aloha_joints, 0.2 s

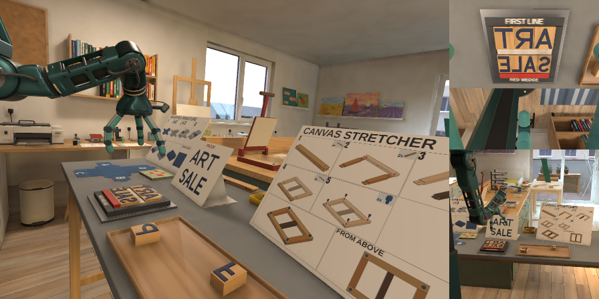R joints -18 10 105 40 -102 115, 401 179 167, 0 0 -100, 12 -99 0, 148, tips 0 -96 146, 83 48 147, -54 31 152. Torso joints 834. Base. Camera 635 -498 271, 4 99 -14, 100 -3 7
[-0.315, 0.181, 1.827, 0.705, -1.786, 2.000, 1.00, 0.000, -0.096, 0.146, 0.083, 0.048, 0.147, -0.054, 0.031, 0.152, 0.834, 0.000, 0.000, 0.000]

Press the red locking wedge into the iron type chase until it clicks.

done
